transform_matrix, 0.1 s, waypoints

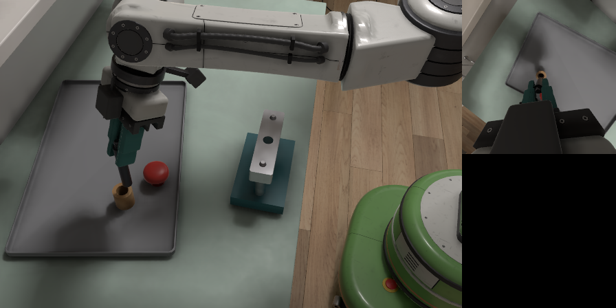R 646 503 128, 18 29 -94, 86 -51 0, 15. Base. Camera 351 860 647, 21 -61 -76, -93 -35 2
matrix: 0.479 0.860 0.176 0.646 0.808 -0.511 0.293 0.503 0.342 0.002 -0.940 0.128; gripper: 0.015
base: 0.000 0.000 0.000

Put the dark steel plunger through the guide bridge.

matrix: 0.480 0.860 0.173 0.596 0.806 -0.510 0.300 0.469 0.346 -0.005 -0.938 0.148; gripper: 0.000
base: 0.001 0.000 0.000
